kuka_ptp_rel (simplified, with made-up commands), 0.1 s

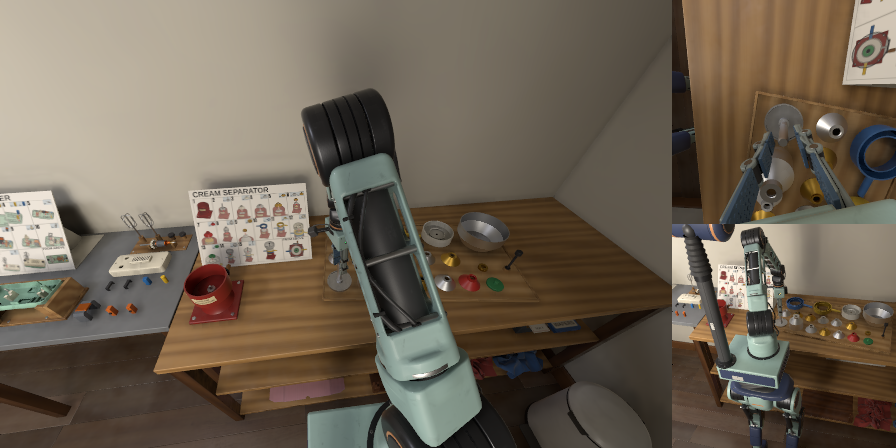R joints -21 41 -19 104 20 39 61, 517 59 110, -1 0 -100, 94 34 -1, 36. Torso joints 418. Base. Camera 3 126 761, 74 -8 -67, -11 -99 0

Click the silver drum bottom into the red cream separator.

; hold
